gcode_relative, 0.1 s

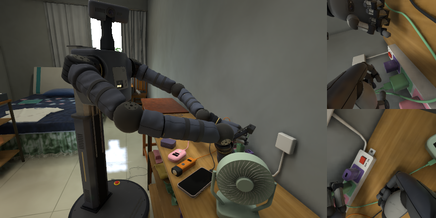R 678 -76 51, -12 88 -45, 50 -34 -79, 0, tips 21 44 80, 17 48 125, 7 44 74, -10 40 66, -21 35 61. L 755 34 95, 80 42 -43, -49 87 -5, 12, tips 17 -28 106, 18 -66 107, 6 -44 71, -10 -41 63, -22 -39 57. Base. Camera 593 -754 442, -29 92 -28, 95 30 3

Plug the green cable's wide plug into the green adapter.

T2 G91 G1 X0.0 Y0.0 Z0.0 A0.0 B0.0 C0.0 S22.6
